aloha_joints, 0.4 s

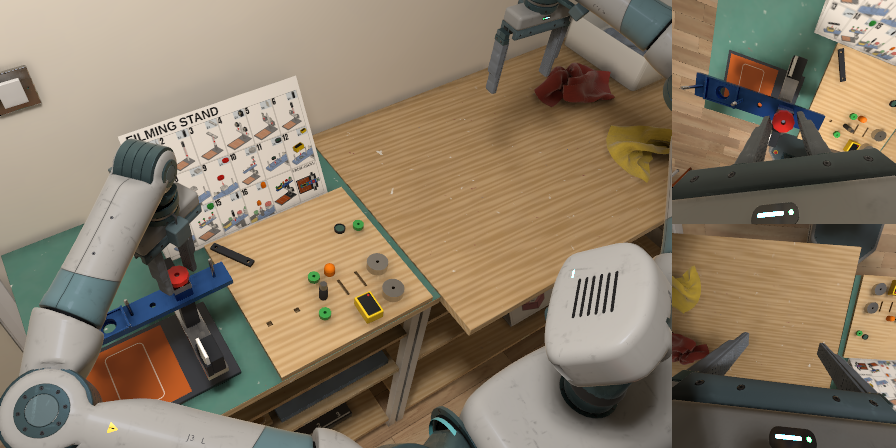R joints 123 40 -108 64 -70 104 -158, 682 -399 348, 0 0 -100, 0 100 0, 128. L joints 112 58 -92 100 104 -105 -105, 567 390 258, 0 0 -100, 53 -85 0, 48. Torso joints 620. Camera -92 431 1123, 57 -30 -76, -44 -90 2
[1.947, 1.021, -1.597, 1.747, 1.815, -1.824, -1.827, 0.38, 2.140, 0.705, -1.877, 1.118, -1.220, 1.823, -2.751, 1.00, 0.620]

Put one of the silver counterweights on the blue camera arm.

[1.989, 1.002, -1.601, 1.720, 1.842, -1.853, -1.827, 0.38, 2.140, 0.707, -1.878, 1.120, -1.220, 1.822, -2.750, 1.00, 0.621]
